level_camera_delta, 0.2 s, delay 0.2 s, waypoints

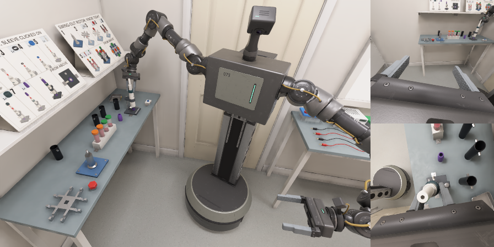R -357 646 1209, -6 91 -42, -99 0 14, 35. L 350 597 321, -95 20 26, 30 21 93, 110. Base. Camera 828, 3 61 79, 100 -4 0

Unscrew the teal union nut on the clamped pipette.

R500500498500497500515 L500501500 B500500500
